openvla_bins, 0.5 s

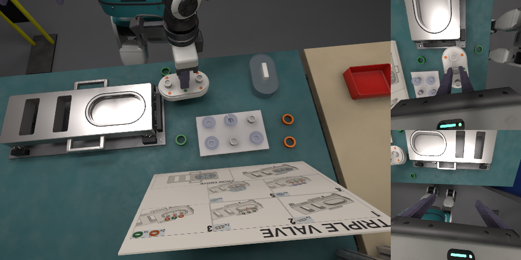R -387 -311 503, 4 33 94, -100 -1 4, 128. L -33 -141 603, -2 34 94, -20 -92 33, 22. Base. Camera 1476, -4 -33 -94

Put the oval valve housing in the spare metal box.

128 128 128 128 128 128 255 64 142 93 128 136 135 19 128 128 128
